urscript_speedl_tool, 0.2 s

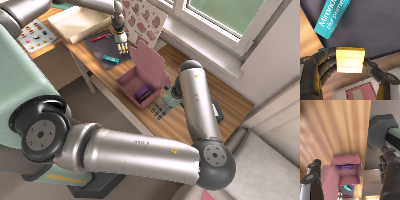R 105 716 376, -16 98 14, -72 -2 -69, 126, tips 0 -76 145, 23 74 147, 0 74 147, -23 74 147. L -170 857 888, 1 100 1, -22 0 98, 53, tips 0 36 145, 23 -36 146, 0 -35 146, -23 -34 147. Base. Camera 1696, 3 87 49, 100 -3 0

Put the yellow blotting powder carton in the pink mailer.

speedl(in_tool([0.000, 0.002, -0.001, 0.00, 0.00, 0.00]), a=5) # right
rq_move(0) # right
set_thumb([0.000, 0.000, 0.000]) # right
set_index([0.000, 0.000, 0.000]) # right
set_middle([0.000, 0.000, 0.000]) # right
set_ring([0.000, 0.000, 0.000]) # right
speedl(in_tool([0.074, -0.151, -0.201, -0.01, -0.01, -0.21]), a=5) # left
rq_move(177) # left
set_thumb([0.000, 0.000, 0.000]) # left
set_index([0.000, 0.000, 0.000]) # left
set_middle([0.000, 0.000, 0.000]) # left
set_ring([0.000, 0.000, 0.000]) # left
set_base([0.000, 0.000, 0.00])
